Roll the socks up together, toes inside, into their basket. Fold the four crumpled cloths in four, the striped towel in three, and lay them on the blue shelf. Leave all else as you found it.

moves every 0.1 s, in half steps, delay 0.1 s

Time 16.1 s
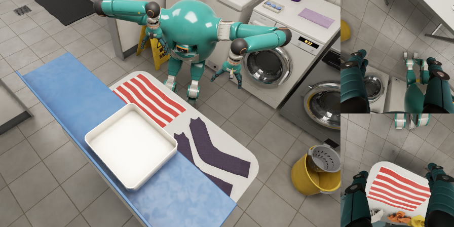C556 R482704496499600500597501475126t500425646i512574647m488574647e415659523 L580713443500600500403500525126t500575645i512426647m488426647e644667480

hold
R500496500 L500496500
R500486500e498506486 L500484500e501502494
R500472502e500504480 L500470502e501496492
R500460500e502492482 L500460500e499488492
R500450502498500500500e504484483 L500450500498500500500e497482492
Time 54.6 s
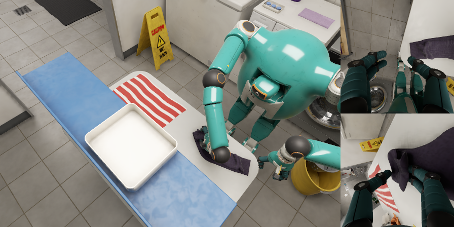C556 R546737378484566573514575435024t500479645i512520647m488520647e549663401 L609716325501600499417501556046t500532646i512469646m488469647e681657308

R507478475
R506480479498500500500
R503482488492500499500
R500486496483500496500
R498488500475500495500
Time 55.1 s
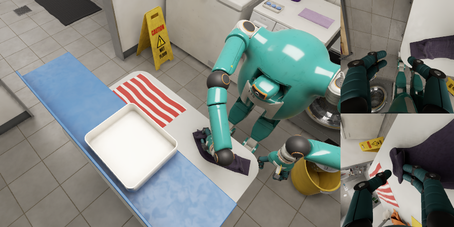C556 R547732373484568572514573434024t500479645i512520647m488520647e553662399 L609716325501600499417501556046t500532646i512469646m488469647e681657308

R498488502469500493500
R498488504467500492500
R499488506467500492500
R499488506467502492500e448452554
R497490508465502492500
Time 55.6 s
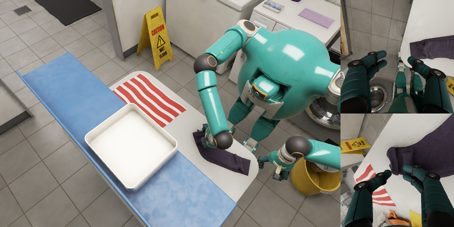C556 R547729373489586550518551416024t500479645i512520647m488520647e537649410 L609716325501600499417501556046t500532646i512469646m488469647e681657308

R497492510467500492500
R497494510469500491500
R495494513471500493500
R496496515473500495500
R497498512477500494500
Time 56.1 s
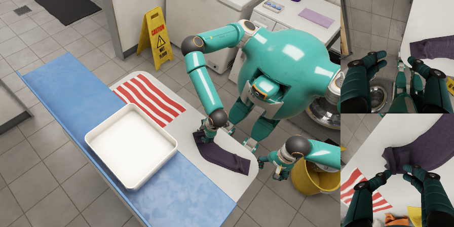C556 R547727375495597522521522405024t500479645i512520647m488520647e525640426 L609716325501600499417501556046t500532646i512469646m488469647e681657308

R497498512479500494500
R495500513481500494500
R495500513483500496500
R497500508
hold
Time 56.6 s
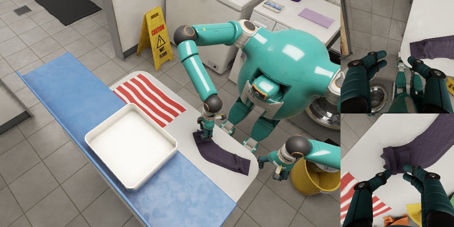C556 R546727378499600502521503402024t500479645i512520647m488520647e518639439 L609716325501600499417501556046t500532646i512469646m488469647e681657308

R500500500500500500500
hold
R498500502 L498500500t500496500i500504500m500504500
R491494511500498500500 L487496509500504500500t500493498i500505499m500506499
R484486522500496500500 L474494519500508500500t500497500i500503500m500503500
R481482526500494500500 L469494526498510498500t500492498i500506499m500506499
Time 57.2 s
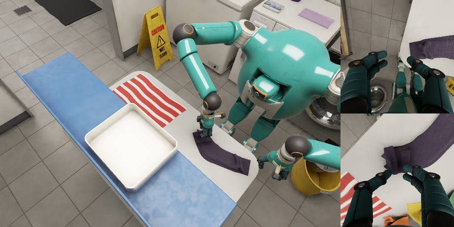C556 R545726380500600501522501402024t500479645i512520647m488520647e518638441 L608716326501600499418501557040t500529645i512471646m488472647e680657308

R481482526500492500500e494484533 L467496528498510498500t500501501i500500501m500500501
R481482528500492500500e494482535 L465496528498510498500m500499500
R479480530500494500500 L463494530498512498500
R476482535500494500500 L460498535500512498500
R474478535500492500500 L456494537498514498500
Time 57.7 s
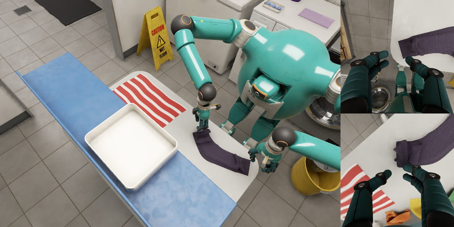C556 R540722387500600501528501404024t500479645i512520647m488520647e515635451 L599715333502600497424504565037t500527646i512473647m488473647e667658308

R472480537500490500500 L454498539498514498500
R470480539500490500500 L452498539498514498500e435496515
R469480544502490500500 L450500544498516496500
R467482544502490500500 L449500546498518496500
R465486546500488500500 L447502550498518498500
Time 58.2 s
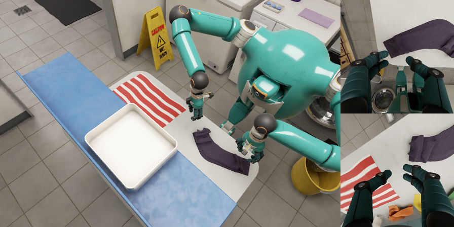C556 R532716398500600501536501407024t500479645i512520647m488520647e514632465 L587714344504600495434507574038t500528646i512473647m488473646e650658312

R465486546500486500500 L445502552498516498500
R463486546500486500500e504494558 L444506554496516498500
R463488546500486500500e506496556 L442510555496516498500
R465488546500486500500e508500551 L440514555496516498500
R465490544502488500500e508500551 L442520555496516498500
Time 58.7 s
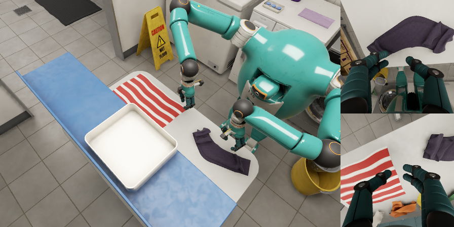C556 R523712411500600500547500412024t500479645i512520647m488520647e515632481 L572715358505599491446510584038t500528646i512473647m488473646e630659322

R464490542500488500500e509500545 L444522554498516498500
R466492542500486500500 L447526552498516498500
R468492540500488502500 L453524545496516500500
R470494538500488502500 L456524541496514500500
R472496535500488500500 L462526536498512500500
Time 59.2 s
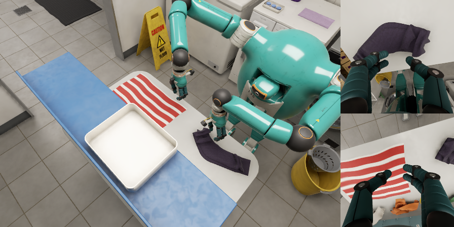C556 R514710422500600501558501418024t500479645i512520647m488520647e517632494 L557721372506599487460514590038t500528646i512473647m488473646e614661336

R473496533502490500500 L467526532498512500500
R475498531502492500500 L473524527498512498500
R477500529500492500500 L476524523498510498500
R477500529500490500500 L480528520498508500500
R479498526500488502500 L482532518498506500500
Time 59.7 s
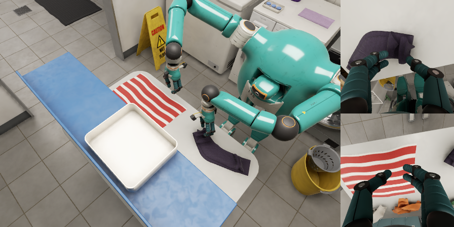C556 R507709431500600501565501424024t500479645i512520647m488520647e520633502 L548728380506599484470517594038t500528646i512473647m488473646e606664347

R481498524500490500500 L485536514498506500500
R484500522500492500500 L487534511498506500500
R490502515500494500500 L493522507
hold
hold
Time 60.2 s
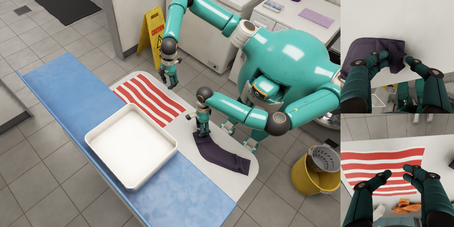C556 R503709437500600501571501430024t500479645i512520647m488520647e522634507 L545736384505598482475518595038t500528646i512473647m488473646e603668353

hold
L500506500
L500512498
L502516498
L502516498
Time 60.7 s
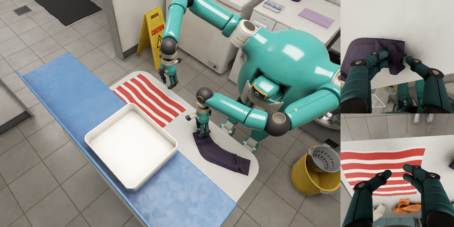C556 R503709437500600501571501430024t500479645i512520647m488520647e522634507 L545738384505598482475518595038t500528646i512473647m488473646e603669353

L500516496
L500514496
L500508498
hold
hold
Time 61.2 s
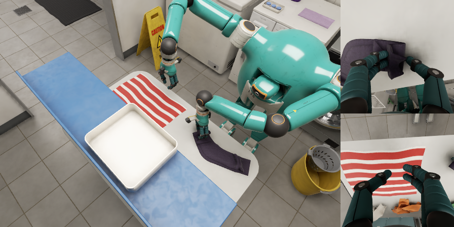C556 R503709437500600501571501430024t500479645i512520647m488520647e522634507 L545741383505598482475518595038t500528646i512473647m488473646e604671353

hold
L500502500
L500504500
L500504498
L502506498t500501500
hold
L500504498
hold
Lt500502500
Li500500499
hold
Lt500502501
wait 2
Lt500497501i500504501m500505500
L502504498t500496500
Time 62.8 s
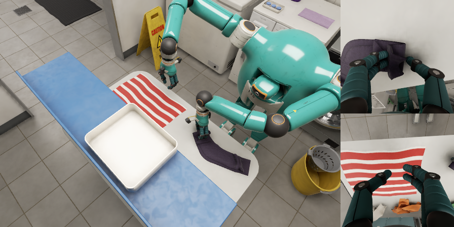C556 R503709437500600501571501430024t500479645i512520647m488520647e522634507 L545742383505598483475518595038t500528645i512473646m488473646e604671353

L502504496t500496500
L501504494t500495500i500505500m500505500
L501504494t500496500i500506499m500505500
L501504494t500496500i500506500
L502502496t500496500i500505500m500505500
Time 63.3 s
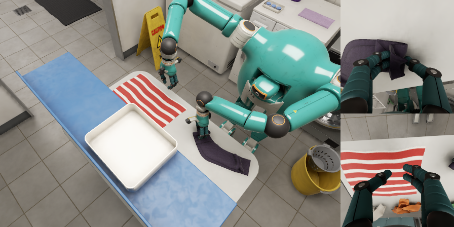C556 R503709437500600501571501430024t500479645i512520647m488520647e522634507 L545742382505598483475518595026t500522645i512479647m488479647e604671353

L502502496t500496500i500505500m500505500
L502504496t500496500i500506500m500505500
L502504496t500496500i500506500m500505500
L502504496t500496500i500506500m500505500
L502504496t500496501i500506500m500505500
